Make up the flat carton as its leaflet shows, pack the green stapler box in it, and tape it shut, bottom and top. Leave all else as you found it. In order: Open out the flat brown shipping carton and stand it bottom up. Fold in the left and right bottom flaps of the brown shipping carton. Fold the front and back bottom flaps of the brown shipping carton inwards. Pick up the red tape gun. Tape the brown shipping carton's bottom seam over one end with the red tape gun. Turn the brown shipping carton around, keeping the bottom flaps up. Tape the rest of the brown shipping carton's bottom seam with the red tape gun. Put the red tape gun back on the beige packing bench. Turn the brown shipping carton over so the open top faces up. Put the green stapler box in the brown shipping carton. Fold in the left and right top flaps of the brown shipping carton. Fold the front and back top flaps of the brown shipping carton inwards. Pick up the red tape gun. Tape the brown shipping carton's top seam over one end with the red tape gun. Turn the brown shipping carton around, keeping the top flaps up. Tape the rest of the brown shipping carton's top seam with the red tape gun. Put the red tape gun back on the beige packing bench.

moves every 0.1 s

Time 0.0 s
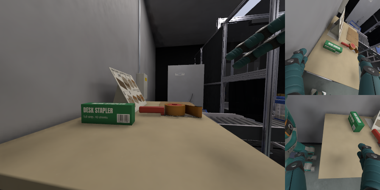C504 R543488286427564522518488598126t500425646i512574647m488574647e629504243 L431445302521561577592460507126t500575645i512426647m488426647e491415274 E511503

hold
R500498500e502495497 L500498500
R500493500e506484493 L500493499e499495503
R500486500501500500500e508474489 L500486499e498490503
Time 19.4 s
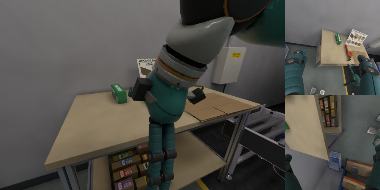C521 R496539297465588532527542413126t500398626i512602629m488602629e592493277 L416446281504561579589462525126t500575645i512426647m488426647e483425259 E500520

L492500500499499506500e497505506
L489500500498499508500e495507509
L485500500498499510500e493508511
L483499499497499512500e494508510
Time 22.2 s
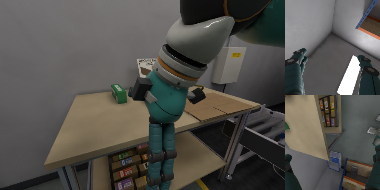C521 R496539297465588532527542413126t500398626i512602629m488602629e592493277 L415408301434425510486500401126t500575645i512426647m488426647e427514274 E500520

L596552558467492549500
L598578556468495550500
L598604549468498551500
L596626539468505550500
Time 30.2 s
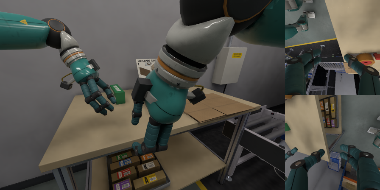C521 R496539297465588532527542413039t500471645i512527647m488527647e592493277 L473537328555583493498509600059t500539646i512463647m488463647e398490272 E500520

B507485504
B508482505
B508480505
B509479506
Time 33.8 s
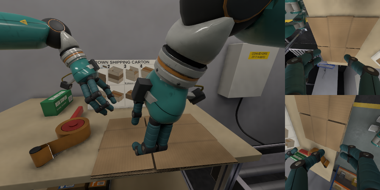C521 R496539297465588532527542413039t500471645i512527647m488527647e591493277 L473537328555583493498509600059t500539646i512463647m488463647e397490272 E500520

B515466510
B514468509
B513469508
L500500500 B513470508
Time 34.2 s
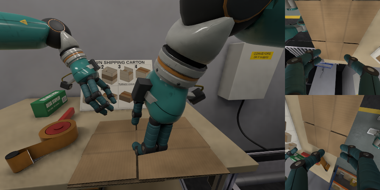C521 R496539297465588532527542413039t500471645i512527647m488527647e592493277 L473537328555583493498509600059t500539646i512463647m488463647e397490272 E500520

B513472508
B512473507
B511475507
B510476507
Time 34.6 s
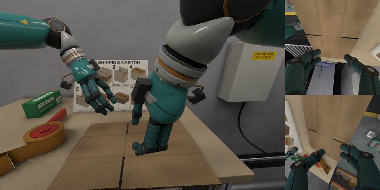C521 R496539297465588532527542413039t500471645i512527647m488527647e592493277 L473537328555583493498510600059t500539646i512463647m488463647e398490272 E500520

B509478506
B508480505
B508482505
B507483505
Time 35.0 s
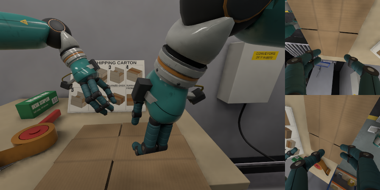C521 R496539297465588532527542413039t500471645i512527647m488527647e592493277 L473536328555583493498509600059t500539646i512463647m488463647e397490272 E500520

B506485504
B506488503
B505490503
B504491502
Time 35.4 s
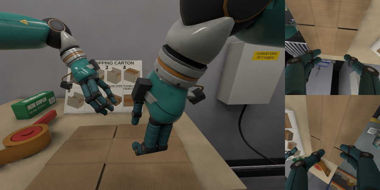C521 R496539297465588532527542413039t500471645i512527647m488527647e591493277 L473536328555583493498509600059t500539646i512463647m488463647e397490272 E500520

B503493502
B502495501
hold
hold
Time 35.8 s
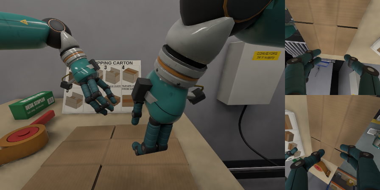C521 R496539297465588532527542413039t500471645i512527647m488527647e591493277 L473537328555583493498509600059t500539646i512463647m488463647e397490272 E500520

hold
R502501501 L511519494
R504502502499500500500 L522538488
R506504503 L524548486
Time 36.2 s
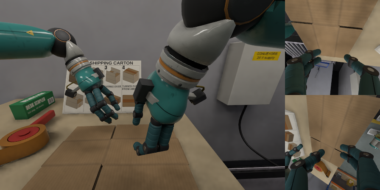C521 R497540298465588531527542413039t500471645i512527647m488527647e592493276 L477545326555583493498510599059t500539646i512463647m488463647e399494272 E500520

R506504503499500500500 L519545489
R506504503499500499500 L511539493
R506504503499499499500 L504530498
R507504503499499499500 L500523501
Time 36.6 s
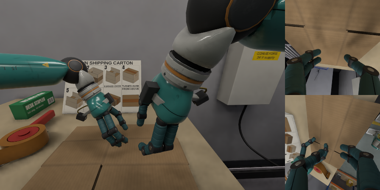C521 R500541299465589530528540413039t500471645i512527647m488527647e594493275 L483561323555583493498510600059t500539646i512463647m488463647e403503271 E500520

R507505503498500500500 L500520500
R506505503 L499517499
R506504504499500500500 L501513501
R509505505499500499500 L509510507
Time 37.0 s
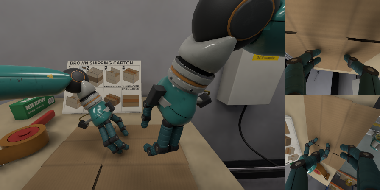C520 R502543300465589528528539412039t500471645i512527647m488527647e597494274 L483567323555583494497509600058t500537645i512461646m488463647e405506270 E500520

R511507506498500499500 L519510513
R512508507498499499500 L527510519t500504501
R512507507498499500500 L531509522t500506501i500505501
R512507507498500500500 L532509523500499501500t500508502i500507501
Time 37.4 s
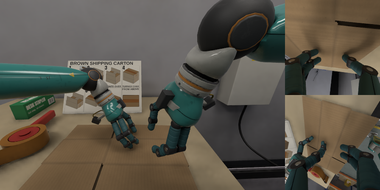C520 R507546303466591526529536411039t500471645i512527647m488527647e600494272 L492567331555583493498510599057t500533644i512456646m488463647e417506276 E500520

R511506508498500499500 L532508524t500509502i500509501
R511507508498499499500 L531508525t500510502i500510501
R512507507498499499500 L529507523t500511501i500511500
R508504504 L519507514501499501500
